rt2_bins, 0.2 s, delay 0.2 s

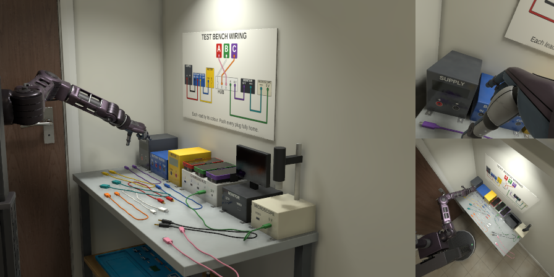R 537 -547 139, 41 -16 -90, 4 -98 19, 59, tips 13 -10 103, 13 85 105, 6 37 63, -8 33 56, -18 33 50. Base. Camera -1420 -326 523, 95 -25 -19, -25 -97 0

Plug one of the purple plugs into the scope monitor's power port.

0 128 141 122 138 135 140 68 128 128 128 128 128 128 128 128 128 128 128 128 128 128 128 128 128 128
